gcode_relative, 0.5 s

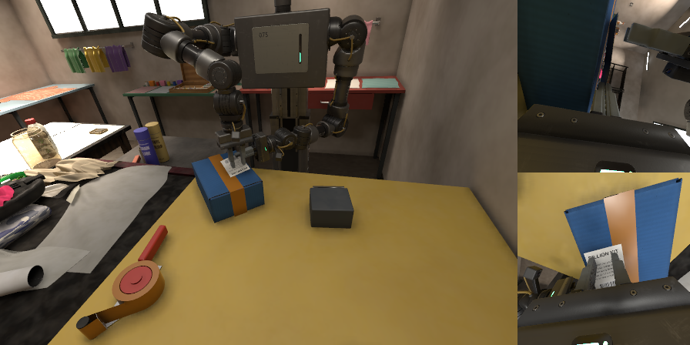R 498 -94 947, 0 1 -100, 63 -77 0, 28. L 410 -126 922, 63 -77 -7, 5 -6 100, 0. Base. Camera 1167 187 1366, -80 -25 -54, -25 97 -8

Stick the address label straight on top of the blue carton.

T1 G91 G1 X-1.5 Y-2.3 Z-17.7
